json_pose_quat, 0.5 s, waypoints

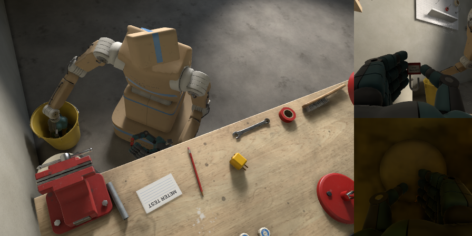R 371 -543 39, 0 3 -100, 51 -86 -3, 26, tips 0 -27 180, 43 24 183, 14 24 183, -14 24 183, -43 24 183. L 433 50 490, 34 -86 38, -93 -37 0, 32, tips 0 34 180, 43 -25 183, 14 -25 183, -14 -25 183, -43 -25 183. Camera 916 290 1707, -51 -7 -86, -34 93 13
{"right": {"position": [0.371, -0.543, 0.039], "rotation": [0.016, -0.964, -0.264, -0.006], "gripper": 0.026, "thumb": [0.000, -0.027, 0.180], "index": [0.043, 0.024, 0.183], "middle": [0.014, 0.024, 0.183], "ring": [-0.014, 0.024, 0.183], "little": [-0.043, 0.024, 0.183]}, "left": {"position": [0.433, 0.050, 0.490], "rotation": [0.466, 0.461, -0.314, 0.687], "gripper": 0.032, "thumb": [0.000, 0.034, 0.180], "index": [0.043, -0.025, 0.183], "middle": [0.014, -0.025, 0.183], "ring": [-0.014, -0.025, 0.183], "little": [-0.043, -0.025, 0.183]}}

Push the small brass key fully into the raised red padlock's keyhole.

{"right": {"position": [0.371, -0.543, 0.034], "rotation": [0.013, -0.964, -0.265, -0.006], "gripper": 0.025, "thumb": [0.000, -0.028, 0.180], "index": [0.043, 0.025, 0.183], "middle": [0.014, 0.025, 0.183], "ring": [-0.014, 0.025, 0.183], "little": [-0.043, 0.025, 0.183]}, "left": {"rotation": [0.466, 0.461, -0.313, 0.687], "gripper": 0.017, "thumb": [0.000, 0.010, 0.173], "index": [0.043, -0.014, 0.180], "middle": [0.014, -0.012, 0.178], "ring": [-0.014, -0.011, 0.178], "little": [-0.043, -0.013, 0.180]}}
